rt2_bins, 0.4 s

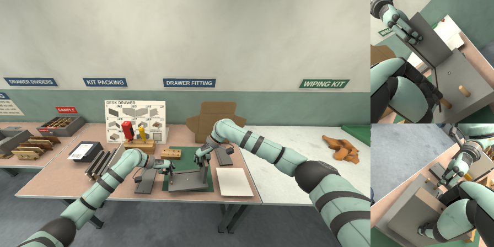R 478 -66 138, -13 -11 -99, -8 99 -10, 8, tips 11 25 105, 16 45 104, 3 46 103. L 468 86 72, -1 -34 -94, -26 91 -33, 0, tips 18 -37 67, 14 -40 105, 5 -37 63. Base. Camera 124 4 631, 81 3 -59, 3 -100 0

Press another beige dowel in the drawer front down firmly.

0 128 128 125 128 128 128 255 128 128 128 128 128 128 128 129 129 127 128 119 128 128 128 255 128 128 128 128 128 128 128 128 128 128 128 128
